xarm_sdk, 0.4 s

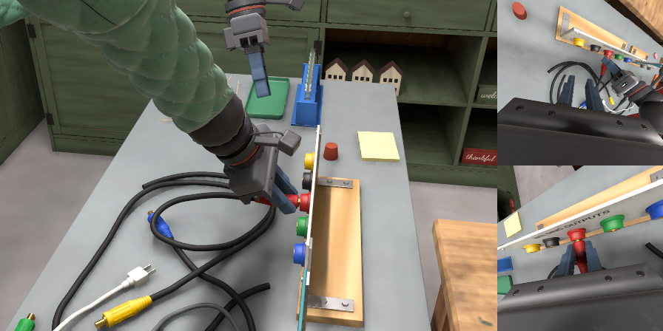R 698 -383 83, 54 -18 -82, -68 -67 -30, 21. L 766 -228 192, -9 -48 -87, -65 -64 42, 21. Camera 211 -930 625, 50 67 -55, 80 -60 0
right.set_servo_cartesian([698.2, -382.5, 83.5, -159.6, -28.9, -55.8])
right.set_gripper_position(160)
left.set_servo_cartesian([766.4, -228.3, 192.1, 154.4, -14.4, -38.7])
left.set_gripper_position(164)

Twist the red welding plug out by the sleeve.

right.set_servo_cartesian([697.9, -382.3, 84.1, -178.8, -30.4, -46.3])
right.set_gripper_position(0)
left.set_servo_cartesian([783.6, -205.0, 202.7, 156.6, -16.7, -37.9])
